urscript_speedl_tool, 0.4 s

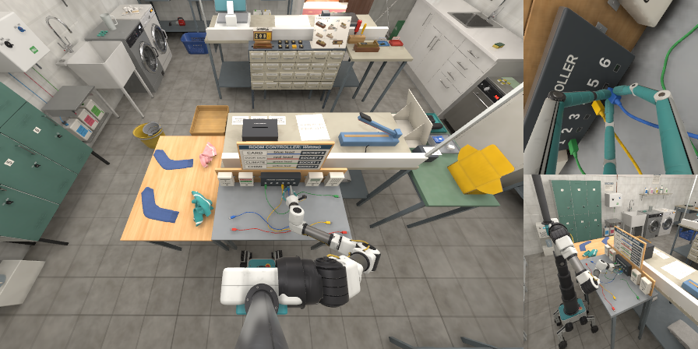R 182 1111 520, -2 56 83, 1 83 -56, 7, tips 0 -6 196, 11 5 198, -11 4 198. Base. Head 0 60. Camera 2020, 0 87 49, 100 0 0

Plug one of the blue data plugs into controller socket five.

speedl(in_tool([0.000, -0.013, 0.019, 0.00, 0.00, 0.00]), a=5)
rq_move(226)
set_thumb([0.000, -0.003, 0.002])
set_index([0.000, 0.000, 0.000])
set_middle([0.000, 0.002, 0.000])
set_base([0.000, 0.000, 0.000])
set_head([0.00, 0.00])
